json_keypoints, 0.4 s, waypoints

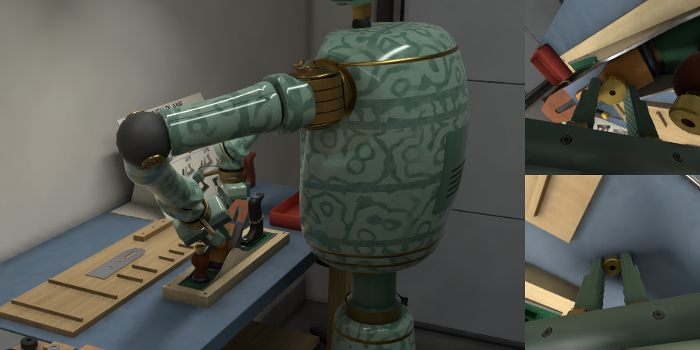R 458 -139 898, 1 0 -100, 70 -71 0, 20. L 351 115 970, -1 -72 -69, 72 48 -51, 29. Base. Camera -441 1504 1616, 42 -86 -30, -90 -44 0
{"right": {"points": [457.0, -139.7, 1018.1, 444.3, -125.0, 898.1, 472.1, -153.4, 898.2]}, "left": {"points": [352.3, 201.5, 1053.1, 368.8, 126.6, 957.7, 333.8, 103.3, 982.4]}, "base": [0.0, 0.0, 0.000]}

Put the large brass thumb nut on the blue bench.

{"right": {"points": [458.8, -141.8, 1018.8, 453.0, -134.0, 898.8, 467.1, -148.2, 898.9]}, "left": {"points": [352.7, 201.9, 1052.7, 358.8, 120.1, 964.5, 344.6, 110.5, 974.7]}, "base": [0.0, 0.1, 0.000]}
